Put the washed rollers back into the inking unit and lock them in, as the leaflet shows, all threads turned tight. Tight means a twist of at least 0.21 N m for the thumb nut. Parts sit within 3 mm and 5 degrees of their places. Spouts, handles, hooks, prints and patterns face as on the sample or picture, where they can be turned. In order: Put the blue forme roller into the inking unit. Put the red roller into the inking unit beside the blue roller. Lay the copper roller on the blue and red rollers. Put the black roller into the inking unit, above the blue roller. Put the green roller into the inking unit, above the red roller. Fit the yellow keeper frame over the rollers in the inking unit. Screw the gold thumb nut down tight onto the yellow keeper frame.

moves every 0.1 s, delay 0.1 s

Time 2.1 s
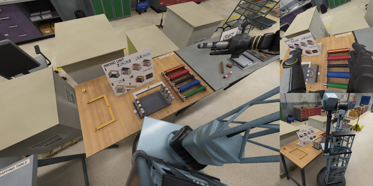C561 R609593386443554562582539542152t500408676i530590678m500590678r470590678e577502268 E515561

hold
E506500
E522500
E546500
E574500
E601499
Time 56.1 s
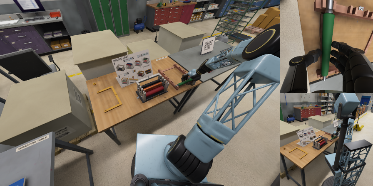C552 R626680432483594530455466582025t500474676i530523679m500523679r470523678e612539327 E503552

Rt500522489i500490495m500490495r500490495
Rt500529486i500485494m500485494r500485494
R500499500t500527487
R500493500t500528487i500483494m500483494r500484494
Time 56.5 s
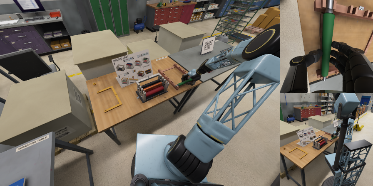C552 R626681432484594530455466582022t500477675i530523678m500522678r470522677e612539327 E503552

R500486500r500484495
R499474499
R498462498
R492452497501500500500
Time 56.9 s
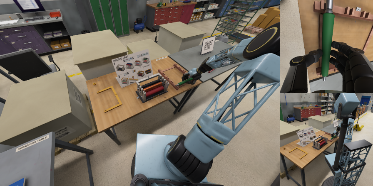C552 R625676432483594530455466582022t500476675i530522677m500522677r470521677e610536325 E503552

R485448495501500500500
R476449492502500500500
R470453490502500500500
R464460486502500500500
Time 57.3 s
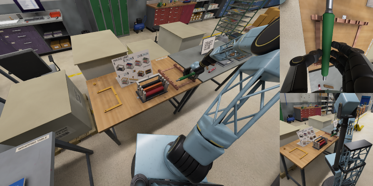C552 R620656430484593532455464582022t500476675i530522677m500522677r470521678e601526316 E503552

R459466484502499500500
R453476482502499500500
R451485480502500500500
R449494479502500500500
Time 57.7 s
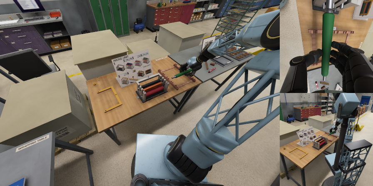C552 R603642424484592535454462580022t500476675i530522677m500522677r470521678e589516305 E503552

R448497479503499500500
R449498478
R449497478502500501500
R449497478502500500500
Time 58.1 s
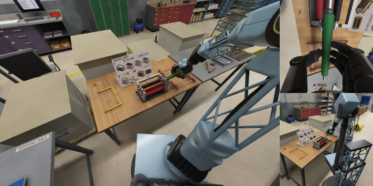C552 R582641415484591538454459579022t500476675i530522677m500522677r470521678e578509295 E503552

R449498478502499500500
R448498478502499500500
R449498478502500501500
R449497478502500500500
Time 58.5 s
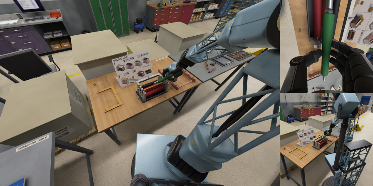C552 R561640406484590541454456577022t500476675i530522677m500522677r470521678e567505286 E503552

R452498479502499500500
R460503483502499500500
R472509488
R485512494
